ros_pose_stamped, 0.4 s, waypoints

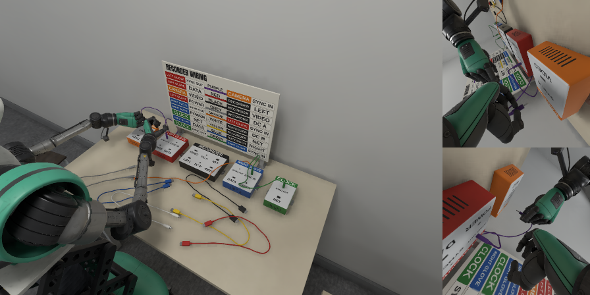R 654 43 145, 99 -14 -7, 14 99 0, 10, tips 17 29 107, 18 65 108, 7 44 74, -10 40 66, -22 40 59. L 666 185 120, 97 0 -25, 1 100 3, 0, tips 18 -35 106, 19 -55 108, 7 -45 63, -10 -43 56, -22 -42 51. Base. Camera -30 -670 917, 61 36 -70, 49 -87 -1
right_pose: {position: {x: 0.6537, y: 0.0432, z: 0.1452}, orientation: {x: 0.050, y: 0.731, z: -0.046, w: 0.679}}
right_gripper: {position: 0.0098}
right_thumb: {thumb_x: 0.0174, thumb_y: 0.0294, thumb_z: 0.1066}
right_index: {index_x: 0.0175, index_y: 0.0647, index_z: 0.1077}
right_middle: {middle_x: 0.0066, middle_y: 0.0438, middle_z: 0.0742}
right_ring: {ring_x: -0.0096, ring_y: 0.0405, ring_z: 0.0662}
right_little: {little_x: -0.0215, little_y: 0.0396, little_z: 0.0590}
left_pose: {position: {x: 0.6661, y: 0.1853, z: 0.1199}, orientation: {x: 0.013, y: 0.790, z: 0.007, w: 0.613}}
left_gripper: {position: 0.0000}
left_thumb: {thumb_x: 0.0185, thumb_y: -0.0354, thumb_z: 0.1062}
left_index: {index_x: 0.0187, index_y: -0.0547, index_z: 0.1079}
left_middle: {middle_x: 0.0069, middle_y: -0.0446, middle_z: 0.0630}
left_ring: {ring_x: -0.0101, ring_y: -0.0430, ring_z: 0.0560}
left_little: {little_x: -0.0223, little_y: -0.0423, little_z: 0.0505}
base: {forward: 0.0000, left: 0.0000, turn_left: 0.000}

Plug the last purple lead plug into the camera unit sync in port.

right_pose: {position: {x: 0.6537, y: 0.0431, z: 0.1453}, orientation: {x: 0.051, y: 0.732, z: -0.045, w: 0.678}}
right_gripper: {position: 0.0100}
right_thumb: {thumb_x: 0.0173, thumb_y: 0.0289, thumb_z: 0.1064}
right_index: {index_x: 0.0171, index_y: 0.0647, index_z: 0.1075}
right_middle: {middle_x: 0.0065, middle_y: 0.0438, middle_z: 0.0744}
right_ring: {ring_x: -0.0096, ring_y: 0.0405, ring_z: 0.0663}
right_little: {little_x: -0.0211, little_y: 0.0398, little_z: 0.0584}
left_pose: {position: {x: 0.6628, y: 0.1846, z: 0.0822}, orientation: {x: 0.021, y: 0.776, z: 0.018, w: 0.630}}
left_thumb: {thumb_x: 0.0191, thumb_y: -0.0396, thumb_z: 0.1041}
left_index: {index_x: 0.0197, index_y: -0.0497, index_z: 0.1051}
left_middle: {middle_x: 0.0069, middle_y: -0.0446, middle_z: 0.0629}
left_ring: {ring_x: -0.0102, ring_y: -0.0429, ring_z: 0.0564}
left_little: {little_x: -0.0218, little_y: -0.0419, little_z: 0.0509}
